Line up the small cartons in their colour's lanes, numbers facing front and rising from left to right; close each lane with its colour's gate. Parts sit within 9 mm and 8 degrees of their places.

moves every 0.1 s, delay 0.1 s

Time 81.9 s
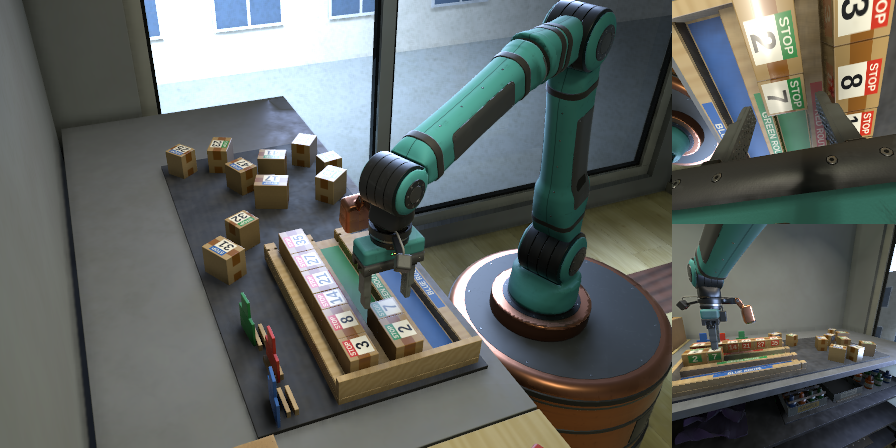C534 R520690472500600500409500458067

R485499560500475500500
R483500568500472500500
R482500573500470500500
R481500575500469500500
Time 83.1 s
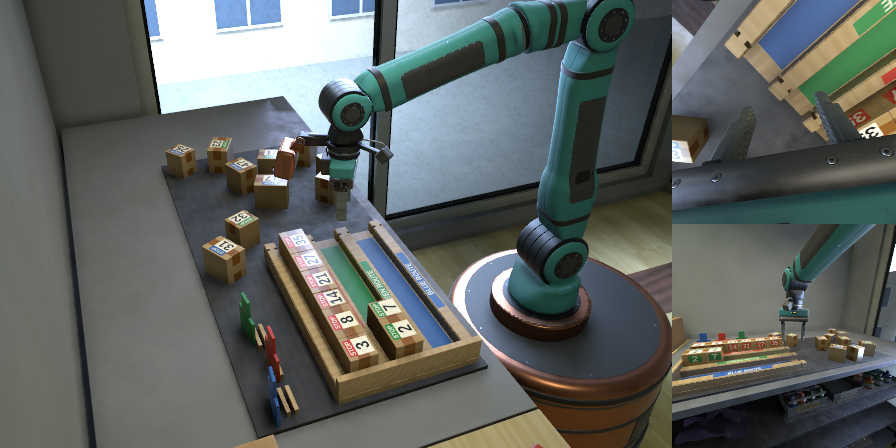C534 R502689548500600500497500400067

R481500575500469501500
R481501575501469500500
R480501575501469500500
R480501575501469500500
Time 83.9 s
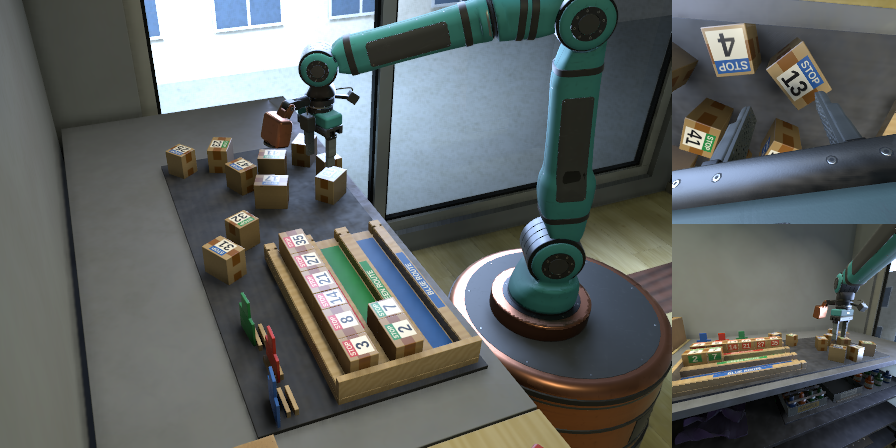C534 R490689602500600499569499428067

R481501572501471500500
R482501567501472500500
R485502556501477500500
R488502544500482500500
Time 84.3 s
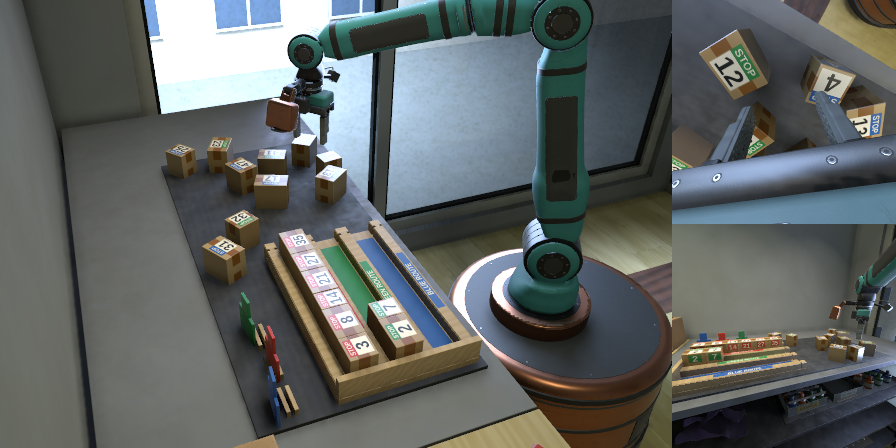C534 R483689627500600500591500458067

R492505528500489500500
R495508516501494500500
R498507507501498500500
hold
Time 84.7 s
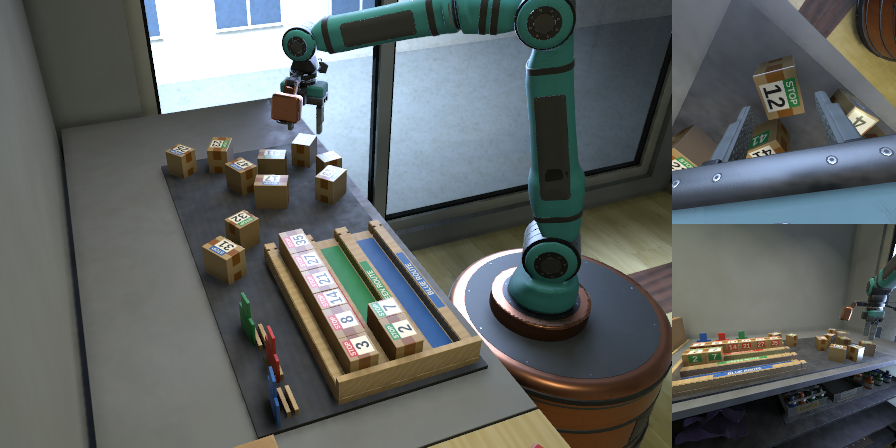C534 R481691637500600500596500471067

hold
hold
R499504500
R499507500
R498514500
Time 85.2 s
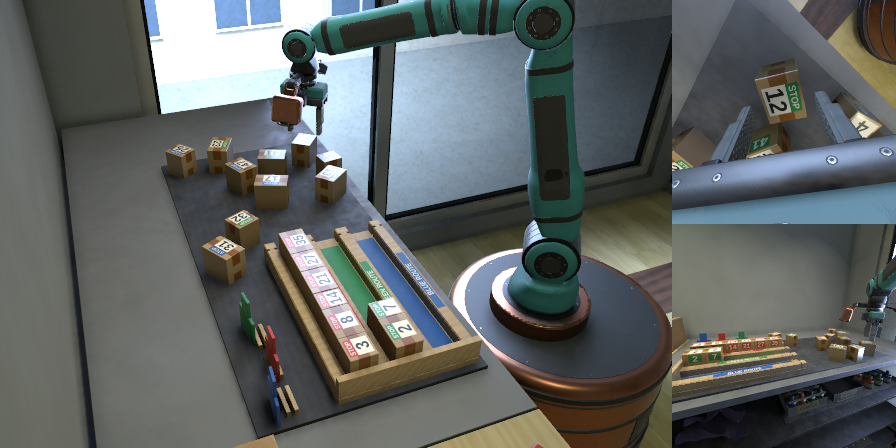C534 R481692637500600500596500471067

R498519501
R498523501
R499523501
R499519501
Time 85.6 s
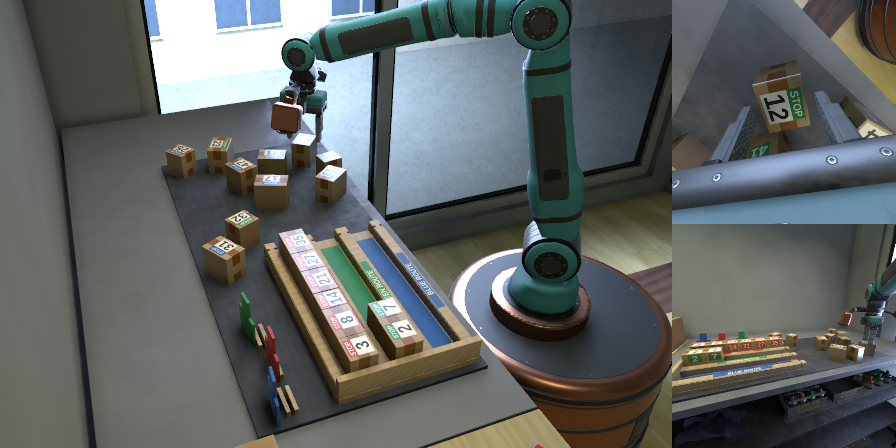C534 R480699637500600500596500471067

R500513501
hold
hold
hold
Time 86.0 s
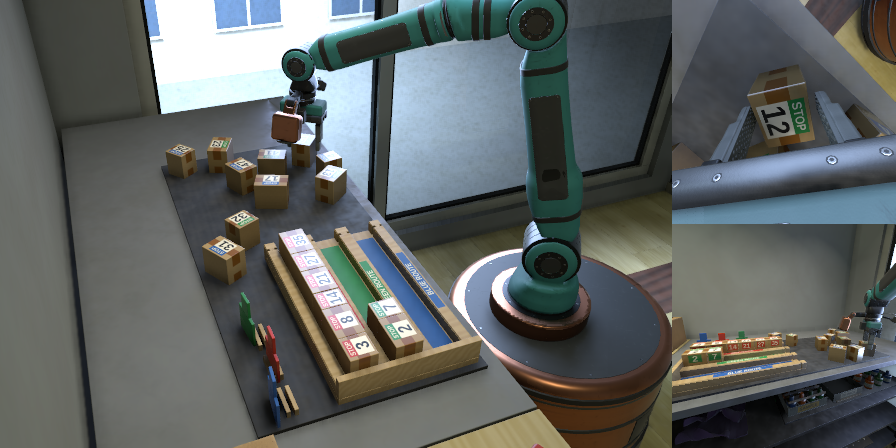C534 R480703637500600500596500471067

R500501500500500499481
hold
R499501501
hold
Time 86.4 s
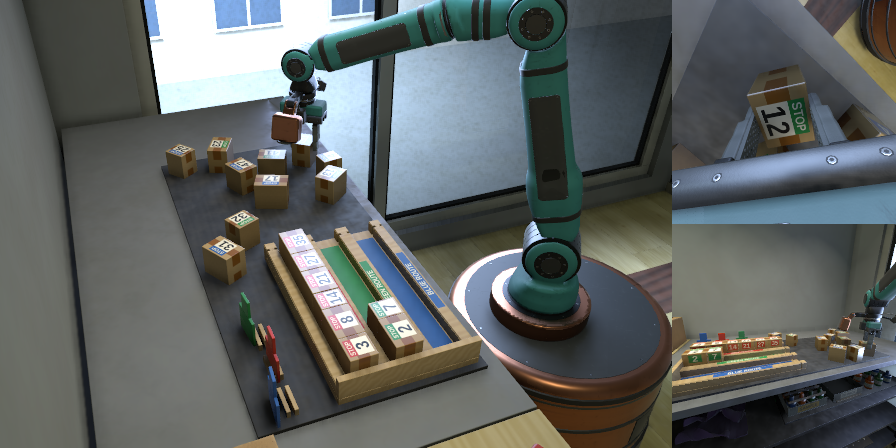C534 R480703637501600500596499471050

hold
R500500501500500500497
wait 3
R499494501500500500497
R499484500500500500497
